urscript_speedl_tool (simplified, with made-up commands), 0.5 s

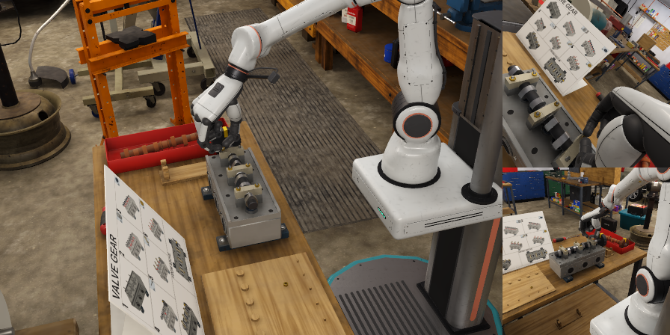R -121 805 1280, 2 100 0, -82 1 -58, 0, tips 24 53 155, 26 78 157, 9 62 99, -14 58 88, -30 57 79. Base. Camera 958, -3 56 83, 100 5 0

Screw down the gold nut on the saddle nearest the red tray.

speedl(in_tool([0.001, -0.004, 0.001, 0.00, 0.00, 0.84]), a=5)
rq_move(255)
set_thumb([0.001, 0.009, -0.004])
set_index([0.000, -0.006, -0.003])
set_middle([0.000, 0.002, -0.008])
set_ring([0.000, 0.002, -0.005])
set_little([0.000, 0.000, -0.004])
set_base([0.000, 0.000, 0.000])
